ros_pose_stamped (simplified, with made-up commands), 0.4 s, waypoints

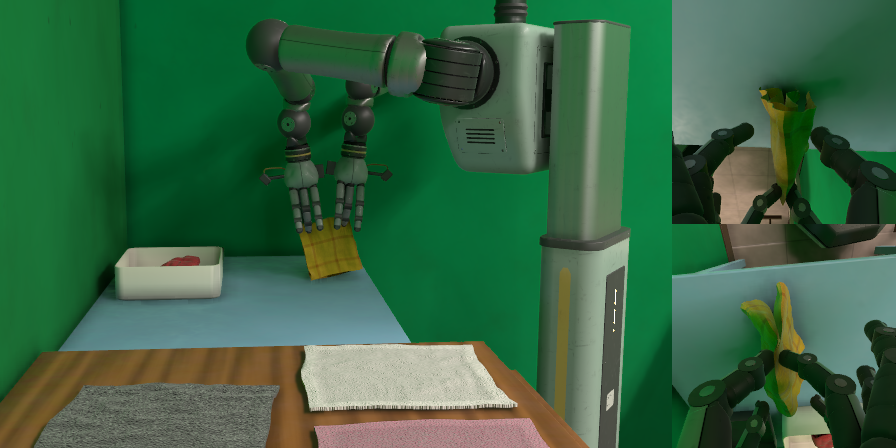R 463 -31 137, 10 9 -99, -63 78 1, 0, tips 0 -16 145, 23 77 145, 0 2 146, -23 77 145. L 530 24 131, -7 -11 -99, 64 -77 4, 52, tips 0 34 146, 23 -99 132, 0 -35 147, -23 -98 133. Base. Camera -614 1600 425, 55 -82 -15, -83 -56 0
right_pose: {position: {x: 0.4631, y: -0.0311, z: 0.1369}, orientation: {x: -0.334, y: 0.940, z: 0.025, w: 0.060}}
right_gripper: {position: 0.0003}
right_thumb: {thumb_x: 0.0000, thumb_y: -0.0159, thumb_z: 0.1450}
right_index: {index_x: 0.0230, index_y: 0.0773, index_z: 0.1451}
right_middle: {middle_x: 0.0000, middle_y: 0.0021, middle_z: 0.1457}
right_ring: {ring_x: -0.0230, ring_y: 0.0769, ring_z: 0.1453}
left_pose: {position: {x: 0.5304, y: 0.0240, z: 0.1305}, orientation: {x: 0.938, y: 0.339, z: -0.054, w: 0.041}}
left_gripper: {position: 0.0518}
left_thumb: {thumb_x: 0.0000, thumb_y: 0.0341, thumb_z: 0.1457}
left_index: {index_x: 0.0230, index_y: -0.0990, index_z: 0.1323}
left_middle: {middle_x: 0.0000, middle_y: -0.0354, middle_z: 0.1467}
left_ring: {ring_x: -0.0230, ring_y: -0.0978, ring_z: 0.1331}
base: {forward: 0.0000, left: 0.0000, turn_left: 0.000}

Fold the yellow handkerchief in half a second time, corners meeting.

right_pose: {position: {x: 0.4635, y: -0.0316, z: 0.1348}, orientation: {x: -0.334, y: 0.940, z: 0.026, w: 0.060}}
right_gripper: {position: 0.0000}
right_thumb: {thumb_x: 0.0000, thumb_y: -0.0089, thumb_z: 0.1426}
right_index: {index_x: 0.0230, index_y: 0.0777, index_z: 0.1450}
right_middle: {middle_x: 0.0000, middle_y: -0.0071, middle_z: 0.1413}
right_ring: {ring_x: -0.0230, ring_y: 0.0770, ring_z: 0.1452}
left_pose: {position: {x: 0.5293, y: 0.0239, z: 0.1234}, orientation: {x: 0.938, y: 0.337, z: -0.054, w: 0.062}}
left_gripper: {position: 0.0606}
left_thumb: {thumb_x: 0.0000, thumb_y: 0.0401, thumb_z: 0.1450}
left_index: {index_x: 0.0230, index_y: -0.1027, index_z: 0.1291}
left_middle: {middle_x: 0.0000, middle_y: -0.0381, middle_z: 0.1466}
left_ring: {ring_x: -0.0230, ring_y: -0.1031, ring_z: 0.1287}
